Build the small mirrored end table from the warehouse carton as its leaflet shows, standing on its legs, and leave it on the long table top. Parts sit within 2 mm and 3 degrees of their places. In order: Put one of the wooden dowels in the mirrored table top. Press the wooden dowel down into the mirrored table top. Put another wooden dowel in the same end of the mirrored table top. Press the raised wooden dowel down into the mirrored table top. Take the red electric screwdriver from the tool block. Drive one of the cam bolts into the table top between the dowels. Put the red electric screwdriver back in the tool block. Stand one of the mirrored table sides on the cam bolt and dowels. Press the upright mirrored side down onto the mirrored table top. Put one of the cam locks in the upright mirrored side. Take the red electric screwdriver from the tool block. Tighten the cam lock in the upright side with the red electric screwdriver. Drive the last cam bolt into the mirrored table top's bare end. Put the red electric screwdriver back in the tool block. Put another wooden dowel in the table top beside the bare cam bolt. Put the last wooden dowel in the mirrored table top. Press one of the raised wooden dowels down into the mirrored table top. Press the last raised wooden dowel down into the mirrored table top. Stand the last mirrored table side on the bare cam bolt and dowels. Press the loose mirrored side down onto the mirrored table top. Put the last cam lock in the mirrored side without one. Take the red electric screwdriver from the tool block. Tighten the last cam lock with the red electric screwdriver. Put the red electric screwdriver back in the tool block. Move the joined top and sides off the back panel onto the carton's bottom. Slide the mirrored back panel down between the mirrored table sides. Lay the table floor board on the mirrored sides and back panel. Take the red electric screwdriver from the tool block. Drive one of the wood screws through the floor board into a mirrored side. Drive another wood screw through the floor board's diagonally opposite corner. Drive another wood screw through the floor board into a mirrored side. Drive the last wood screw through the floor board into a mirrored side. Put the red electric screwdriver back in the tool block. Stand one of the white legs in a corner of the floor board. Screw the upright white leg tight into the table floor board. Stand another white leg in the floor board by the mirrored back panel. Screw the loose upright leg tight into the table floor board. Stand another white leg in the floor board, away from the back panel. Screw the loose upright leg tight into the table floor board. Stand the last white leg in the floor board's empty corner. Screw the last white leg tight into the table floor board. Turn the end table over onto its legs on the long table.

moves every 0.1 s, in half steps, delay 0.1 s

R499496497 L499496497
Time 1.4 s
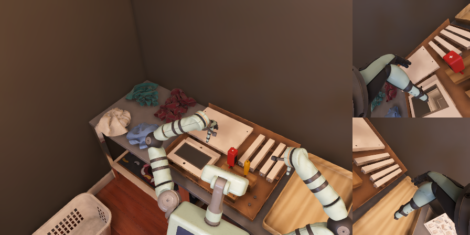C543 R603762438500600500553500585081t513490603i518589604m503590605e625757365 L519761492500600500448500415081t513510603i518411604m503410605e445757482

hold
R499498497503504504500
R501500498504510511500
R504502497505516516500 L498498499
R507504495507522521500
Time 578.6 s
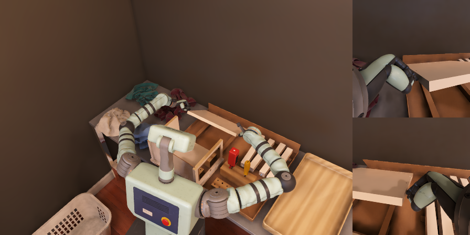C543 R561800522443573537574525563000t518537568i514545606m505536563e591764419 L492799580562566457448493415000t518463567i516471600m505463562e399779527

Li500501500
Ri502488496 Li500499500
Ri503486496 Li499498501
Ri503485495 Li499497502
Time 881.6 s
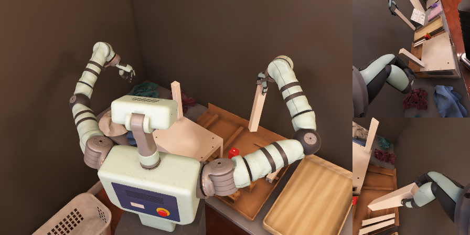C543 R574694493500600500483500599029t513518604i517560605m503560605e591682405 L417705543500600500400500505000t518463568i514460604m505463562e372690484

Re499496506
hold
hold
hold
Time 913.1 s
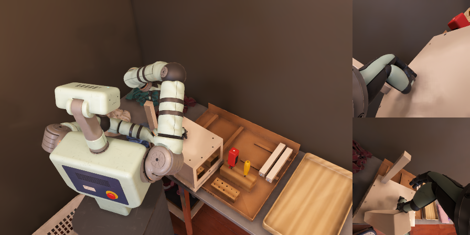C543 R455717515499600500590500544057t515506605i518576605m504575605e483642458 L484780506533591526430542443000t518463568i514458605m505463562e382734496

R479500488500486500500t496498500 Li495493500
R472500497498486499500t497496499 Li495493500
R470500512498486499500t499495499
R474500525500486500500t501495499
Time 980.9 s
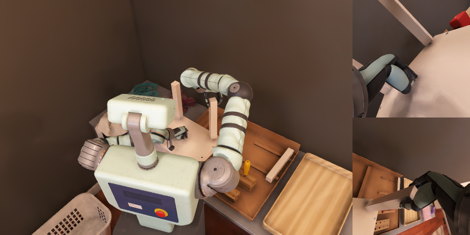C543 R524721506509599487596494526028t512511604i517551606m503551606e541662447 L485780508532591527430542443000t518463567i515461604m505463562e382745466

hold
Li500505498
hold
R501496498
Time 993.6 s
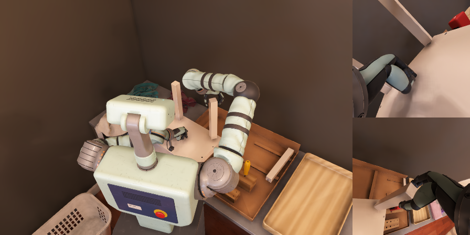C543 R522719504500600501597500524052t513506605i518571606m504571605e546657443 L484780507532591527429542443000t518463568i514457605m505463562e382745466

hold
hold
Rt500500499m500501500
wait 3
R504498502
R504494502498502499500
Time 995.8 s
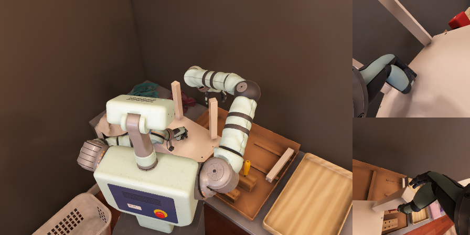C543 R525717505500600499597500523060t513503604i518575606m504576605e547657443 L484780507532591527429542443000t518463568i514457605m505463562e382745466

R518500504 Li499495500
R513500506e512510499 Li499495500
R506498514500496500500 Li499495500
R505498521500492500500t500501501 Li499495500
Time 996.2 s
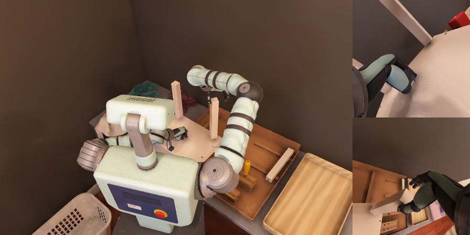C543 R527716506500600499597500524061t513502604i518575606m504576605e549659443 L484780507532591527429542443000t518463568i514457605m505463562e382745466

R509500522500490500500 Li499495500
R514500521502490501500 Li499495500
R519500516502490501500 Li499495500
R522500511500490500500t501503500 Li499496500
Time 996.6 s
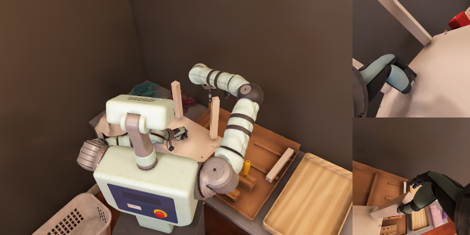C543 R529717510499600500595501531063t512500605i518575606m504576605e551662443 L484781507532591527429542443000t518463568i514457605m505463562e382745466

R522500504500490500500t501504500 Li499496500
R523500498500490500500t501505500 Li499496500
R521500490500488500500 Li499496500
R515500483500488500500t498504500 Li499496500
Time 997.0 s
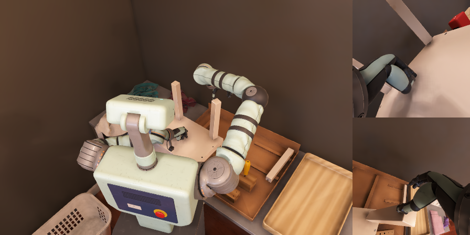C543 R533717510500600500593500538061t515502604i518575606m504576605e554663442 L484781507532591527429542443000t518463568i514457605m505463562e382745466

R506500479500488500500
R495498478500488500500t496501500 Li499495500
R485498481500488500500t496499500 Li499495500
R476500490500486500500t497497500
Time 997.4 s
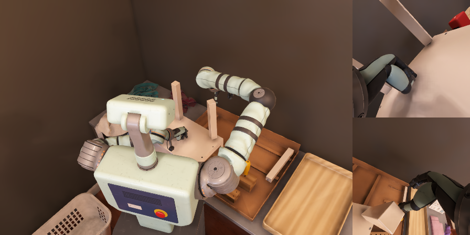C543 R533717506500600500589500546055t513508605i518575606m504576605e559662438 L485780507532591527429542443000t518463568i514458605m505463562e382745466

R468500502499486502500t499496500 Li499495501
R467500513499486502500t501495500
R476500526500486500500 Li499495500
R487500536500486500500t503496500 Li499495500
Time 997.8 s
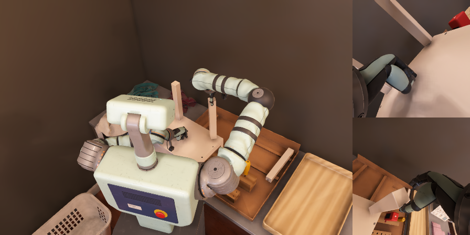C543 R526717507500600500582500557061t509502604i518575606m504576605e558663440 L484781507532591527429542443000t518463568i514457605m505463562e382745466

R499500538500486500500t505499500 Li499495500
R514500534500488500500 Li499495500
R528500525502488501500t504504500 Li499496500
R534500512502486501500 Li499496500
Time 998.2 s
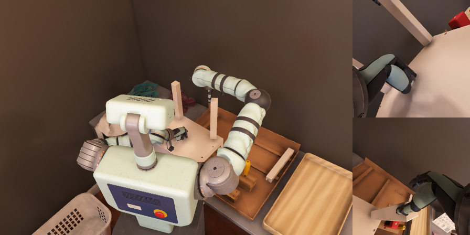C543 R527717514500600499577501564065t514498604i518575606m504576605e557666442 L484781507532591527430542443000t518463568i514457605m505463562e382745466

R533500496500484500500t499505500 Li499496500
R529500483500484500500t497504500 Li499496500
R514500471500486500500t495503500 Li499496500
R499500466500486500500t494500500 Li499495500
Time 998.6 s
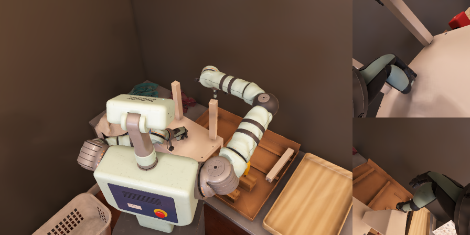C543 R533717512500600500569500572057t517506604i518575606m504576605e563668438 L485780507532591527429542443000t518463568i514458605m505463562e382745466

R482500469500486500500
R470498480500486500500t498495500 Li499494501
R461498498500486500500t500495500 Li499494501
R460498514499486502500t502495500 Li499495500
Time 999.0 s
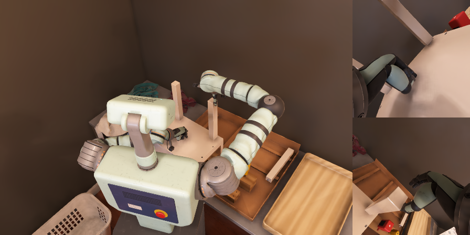C543 R528717507500600500561500579058t509505604i518575606m504576605e567668435 L484780507532591527429542443000t518463568i514457605m505463562e382745466

R471500528499486502500 Li499495500
R484500537500486500500t504499501 Li499495500
R500500540500486500500t504502501 Li499496500
R515500537500486500500t503504501 Li499496500
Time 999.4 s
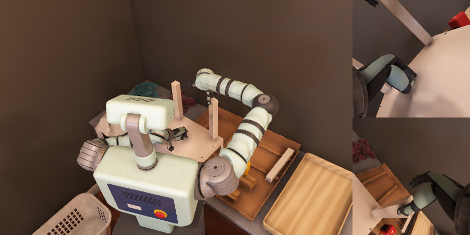C543 R522717513500600500552500585065t512498604i518575606m504576605e563670439 L484781507532591527429542443000t518463568i514457605m505463562e382745466

R530502526502486501500t502506501 Li499496500
R537502512502486501500t500506500 Li499496500
R537500494500486500500t497505500 Li499496500
R531500478500486500500t495502499 Li499496500
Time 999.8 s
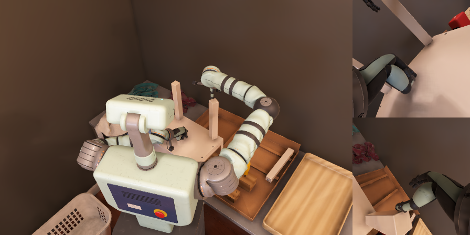C543 R527717517500600500543500590059t518504605i518575606m504576605e565674438 L484781507532591527429542443000t518463568i514457605m505463562e382745466

R514500467502484501500t494499499 Li499496500
R496500462500484500500t495496499 Li499495500
R478500467500486500500t498494500
R466498479500486500500t500494500
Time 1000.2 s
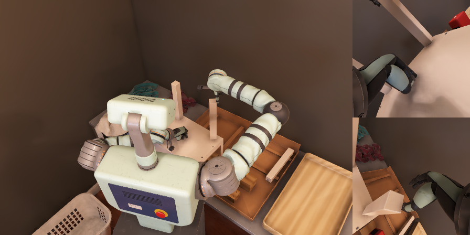C543 R529718510500600500532500595056t510507604i518575606m504576605e571674433 L485780507532591527429542443000t518463568i514458605m505463562e382745466

R460498496500486500500
R460498514499486502500t503497500
R468500529499486502500t504499500 Li499495500
R482500536500486500500t505501500 Li499495500
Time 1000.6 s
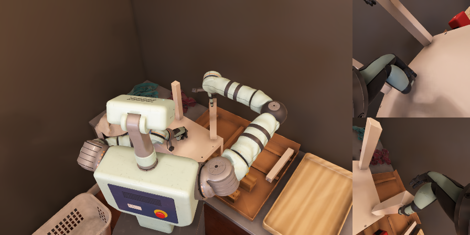C543 R521717510499600500521500598064t510499604i518575606m504576605e570675434 L484781507532591527429542443000t518463568i514457605m505463562e382745466

R498500539500486500500t503503501 Li499496500
R515500537500486500500t501504501 Li499496500
R530500524500486500500t499505501 Li499496500
R538500508502486501500t497505500 Li499496500
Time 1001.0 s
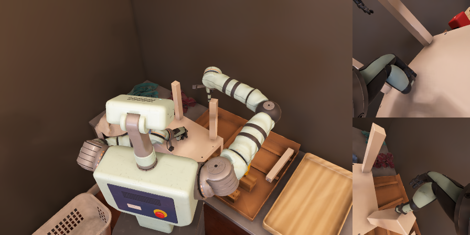C543 R520718517500600499511501599062t517501605i518575606m504576605e567678438 L484781507532591527430542443000t518463568i514457605m505463562e382745466

R538502490502486501500t494502500 Li499496500
R530502475500486500500t493499499 Li499496500
R515500465500486500500t494495499 Li499496500
R502500465500488500500t497493499 Li499495500
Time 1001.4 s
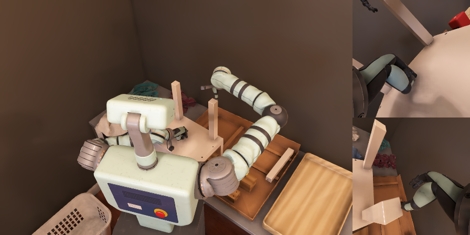C543 R527718515500600500500500600054t511509605i518575606m504576605e571680434 L485780507532591527429542443000t518463568i514458605m505463562e382745466

R496498480t500493499 Li499495500
hold
Rt502496500 Li499495500
Rt503497500 Li499496500
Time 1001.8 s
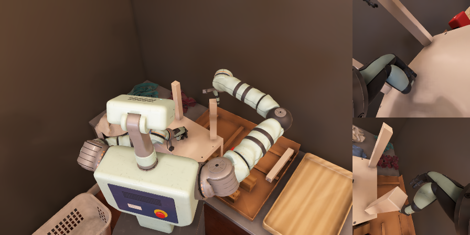C543 R526718511500600500496500600061t509502604i518575606m504576605e574680431 L484780507532591527429542443000t518463568i514457605m505463562e382745466

Li499496500
Rt504499501 Li499495500
Rt504500501 Li499495500
Rt504501501 Li499495500
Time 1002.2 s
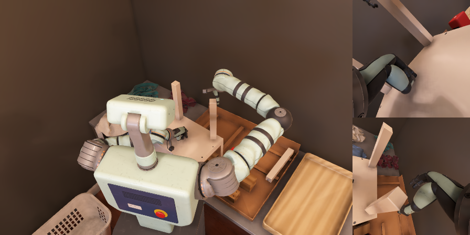C543 R527718511500600500496500600063t511500604i518575606m504576605e574680431 L485780507532591527429542443000t518463568i514457605m505463562e382745466

Li499495500
Rt503502500 Li499495500
R490500493500494500500t503503500 Li499495500
R475500483500488500500 Li499495500
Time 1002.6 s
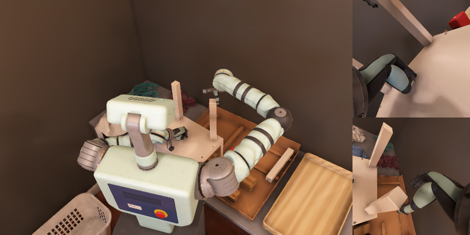C543 R526718511500600500496500600062t512501604i518575606m504576605e574680431 L485780507532591527429542443000t518463568i514457605m505463562e382745466

R464500487500486500500 Li499495500
R458500499500486500500t504503500 Li499495500
R462498514499486502500 Li499495500
R472498529499486502500t503504500 Li499495500
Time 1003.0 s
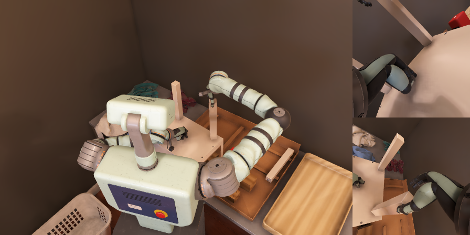C543 R518718509500600500485500599062t514501604i518575606m504576605e573680432 L484781507532591527429542443000t518463568i514457605m505463562e382745466

R488500537500486500500 Li499496500
R505500538500486500500t499504501 Li499496500
R521500530502486501500t497504501 Li499496500
R533502519502486501500t495503501 Li499496500
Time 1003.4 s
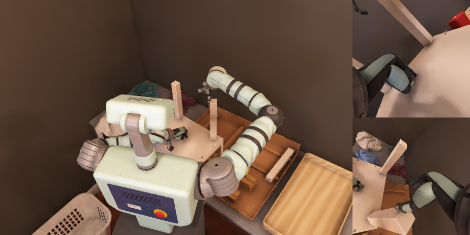C543 R517718517499600500473500596058t519505605i518575606m504576605e569683437 L484781507532591527430542443000t518463568i514457605m505463562e382745466

R537502503500486500500t493500500 Li500497500
R537502485500486500500t492497499 Li500497500
R527502469500484500500t494493499 Li499497500
R510500458502484501500t498491499 Li499496500
